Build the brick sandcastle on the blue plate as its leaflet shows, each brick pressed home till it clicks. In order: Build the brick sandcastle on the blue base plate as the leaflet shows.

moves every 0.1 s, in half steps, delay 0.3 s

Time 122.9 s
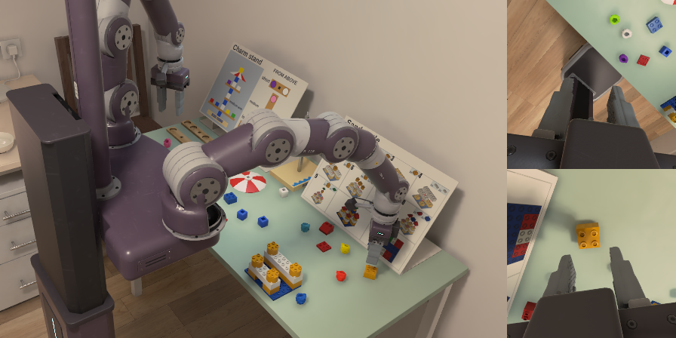C534 R597746519499600499475499403042e550646497 L453687589500600500594500467041e432574553

hold
hold
hold
hold
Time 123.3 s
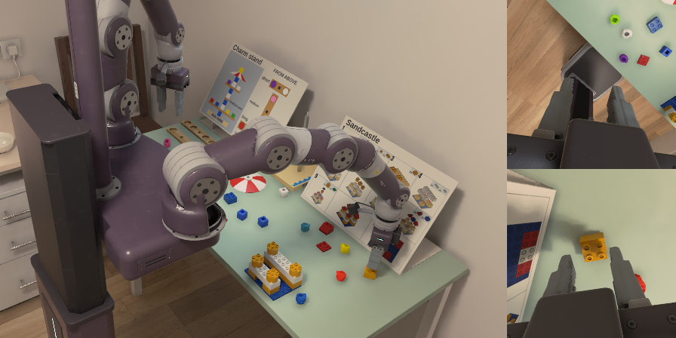C534 R599751520500600500466500406042e551651497 L453687589500600500594500467041e432574553

R500498500
hold
hold
hold
R493508497
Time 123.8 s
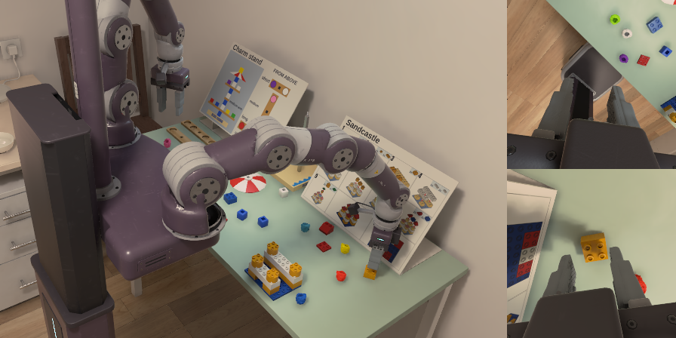C534 R599751520500600500466500406042e551651497 L453687589500600500594500467041e432574553

R490518493
R492530494
R497536497
R498532499
R498522499
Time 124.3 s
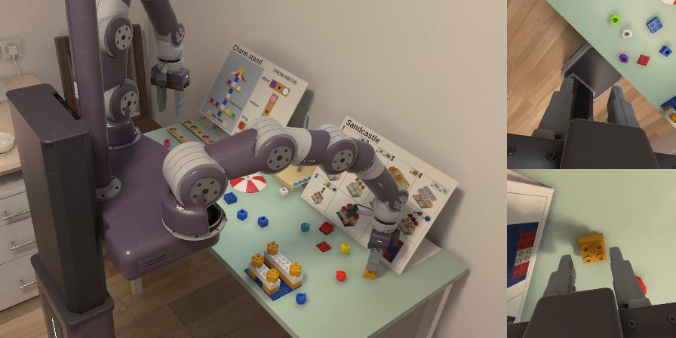C534 R599753520500600500466500406042e551652496 L453687589500600500594500467041e432574553

R498510499
hold
R498498499
R496498498500500500460
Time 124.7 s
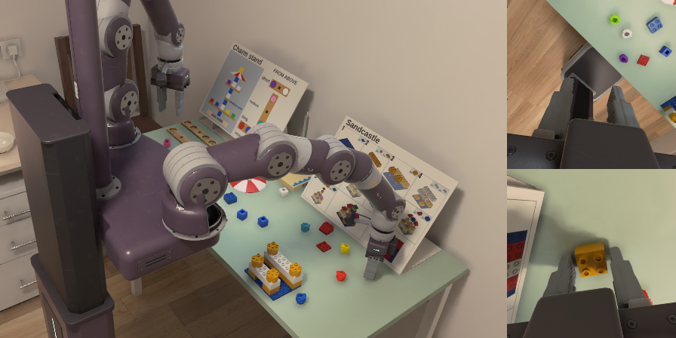C534 R598760520500600500466500406042e551659496 L453687589500600500594500467041e432574553

R498498499500500500460
R498498499500500500467
hold
R498494499
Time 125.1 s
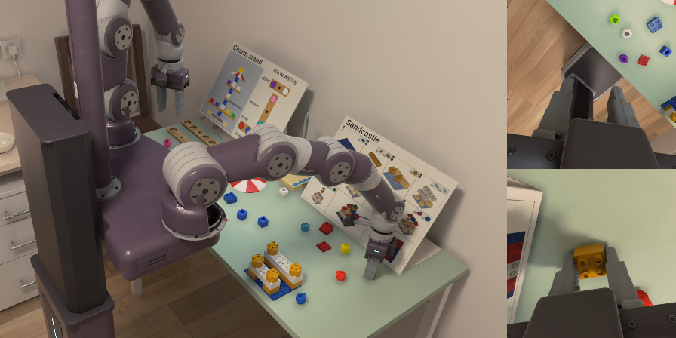C534 R598761520500600500466500406033e550659496 L453687589500600500594500467041e432574553

R498474499
R498454499
R500438500
R498438499
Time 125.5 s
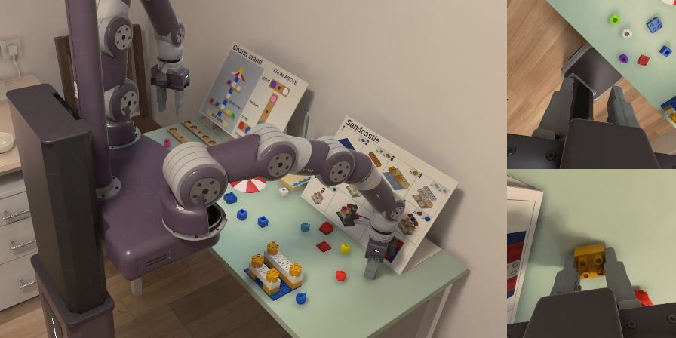C534 R598760520500600500466500406030e551659496 L453687589500600500594500467041e432574553

R498458499
hold
hold
hold
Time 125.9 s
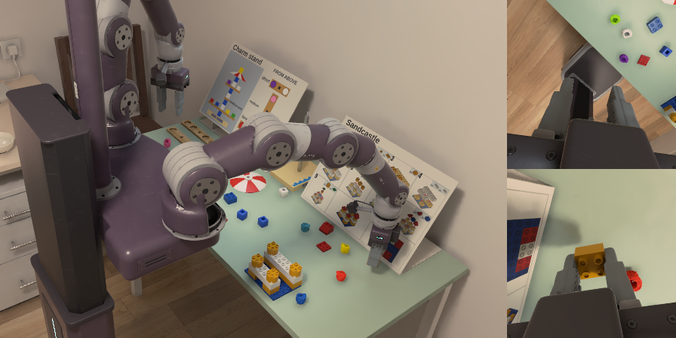C534 R598748520500600500466500406030e550648496 L453687589500600500594500467041e432574553

R469482497500510500500
R434468496500518500500
R403466495500524500500
R384474493500528500500
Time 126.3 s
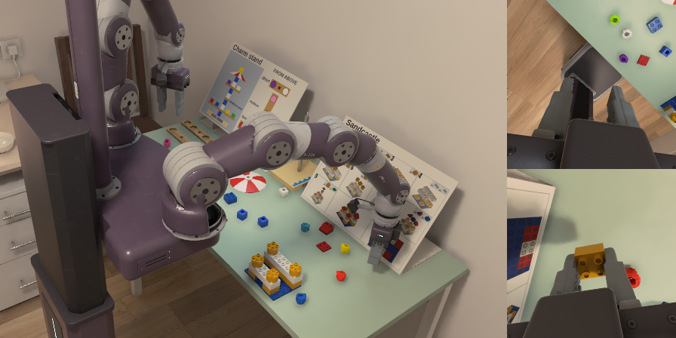C534 R598748519500600500465500406030e550647496 L453687589500600500594500467041e432574553

R376478492499530502500
R375478493499530502500
R375478493499530502500
R376480492501530503500
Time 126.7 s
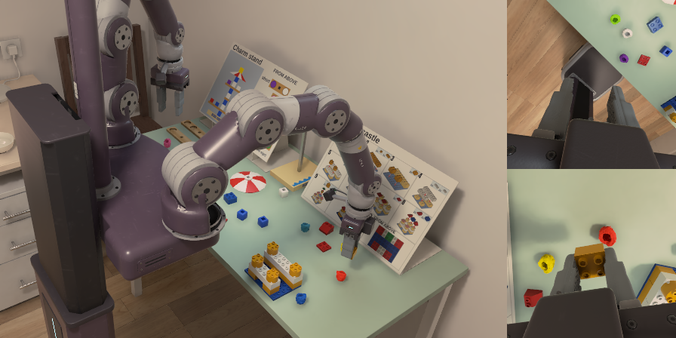C534 R577742518501600500448501414030e543630498 L453687589500600500594500467041e432574553

R381484491501530503500
R391494492499528502500
R426520494499524502500
R462542496501518503500
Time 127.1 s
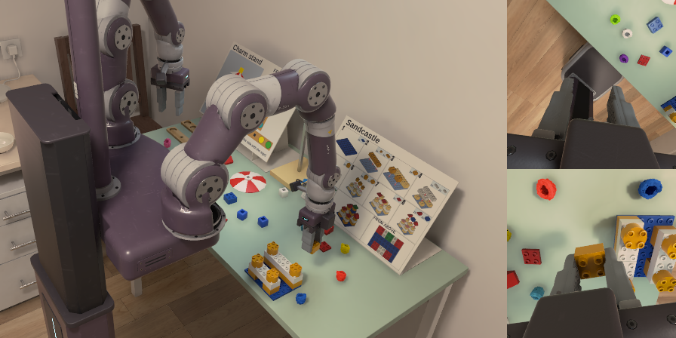C534 R551738517501600500431501428030e531617500 L453687589500600500594500467041e432574553

R486534498502510501500
R496512498500504500500
hold
hold
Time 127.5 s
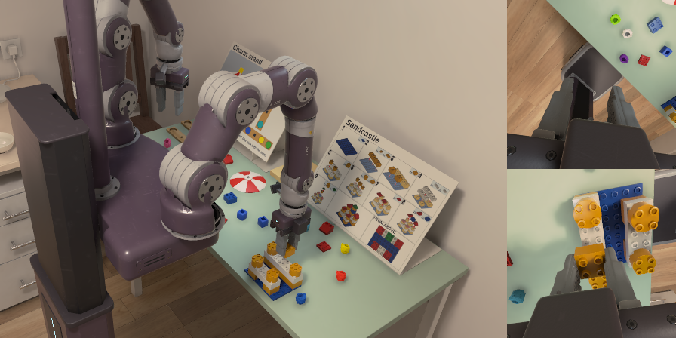C534 R537743516500600500420500440030e526618504 L453687589500600500594500467041e432574553

hold
hold
R496510498
R495520497501500503500
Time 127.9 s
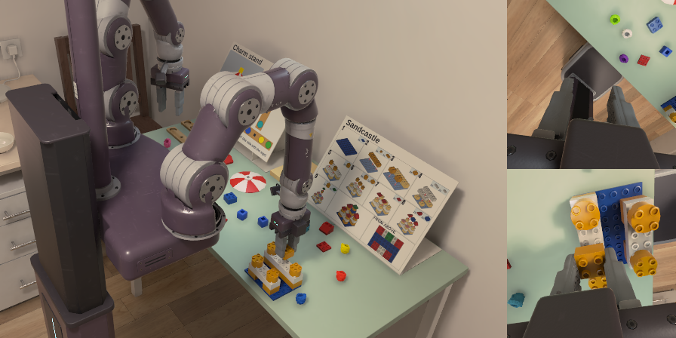C534 R537744516500600500420500441030e526619505 L453687589500600500594500467041e432574553

R495520497
R496518498
R498514499
R498510499
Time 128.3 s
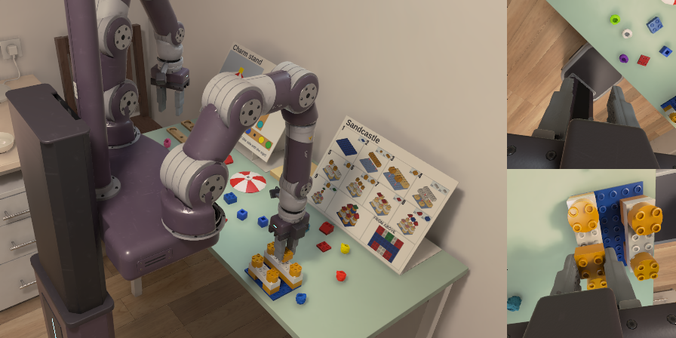C534 R537747516499600500420499441030e527621506 L453687589500600500594500467041e432574553

hold
hold
hold
hold
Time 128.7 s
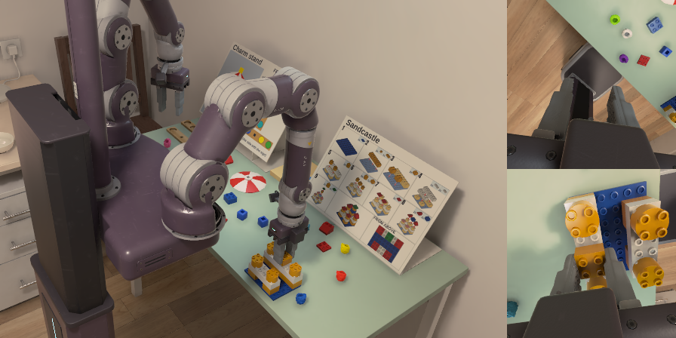C534 R537749516499600500420499441030e528624506 L453687589500600500594500467041e432574553

R499500497
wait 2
R497506497
R497512497
R497514497
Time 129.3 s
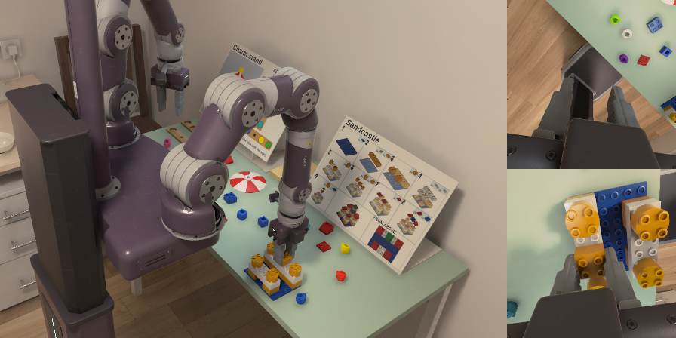C534 R537750516499600500420499440030e528625506 L453687589500600500594500467041e432574553

R497514497
hold
hold
R497506497
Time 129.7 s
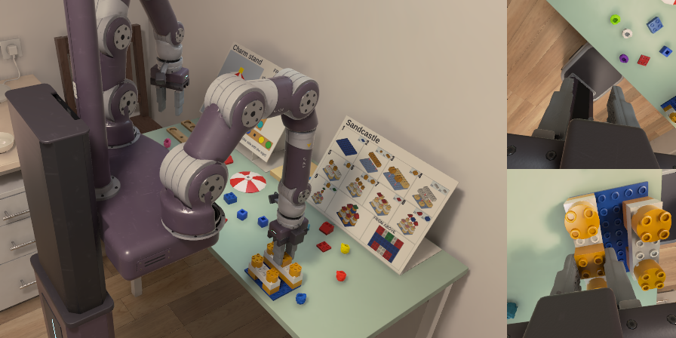C534 R537750516499600500420500440030e528625506 L453687589500600500594500467041e432574553

R497502497500500500500
R497500497
R499500497500500500511
hold
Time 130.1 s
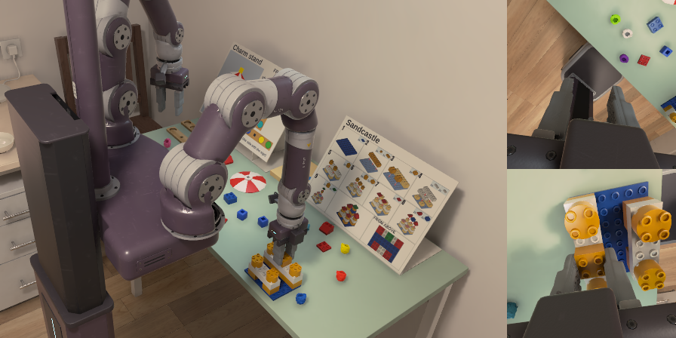C534 R537750516500600500420500440030e528625506 L453687589500600500594500467041e432574553

hold
R498498499
hold
hold
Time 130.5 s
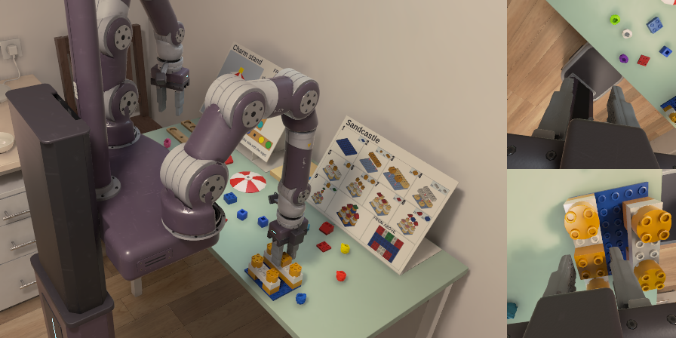C534 R537751516500600500420500440041e528625506 L453687589500600500594500467041e432574553

hold
R499466497
R502434501500500500503
R520434518500502500500
R543456540
R566486557500504500500
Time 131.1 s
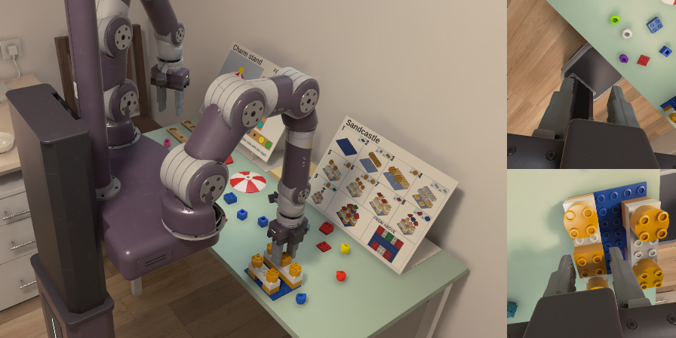C534 R537748516500600500420500440041e527623506 L453687589500600500594500467041e432574553

R579512567
R582522571498502499500
R582524571499502497500
R577524568501504498500
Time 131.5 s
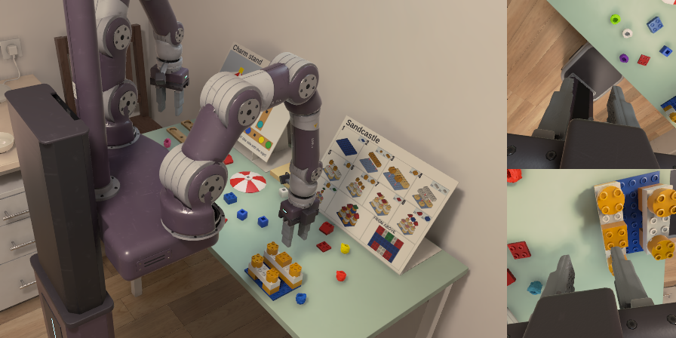C534 R543738522500600501419500441044e527617506 L453687589500600500594500467041e432574553

R567526560
R546536539
R522544519502502496500
R506530505
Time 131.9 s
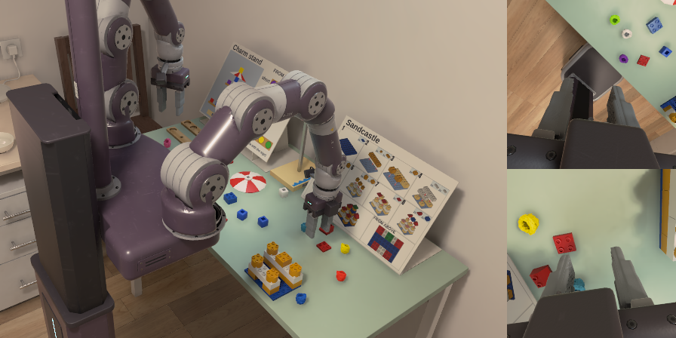C534 R562744539499600499417499444044e533630512 L453687589500600500594500467041e432574553

R500510500
hold
hold
R499516497502498501500
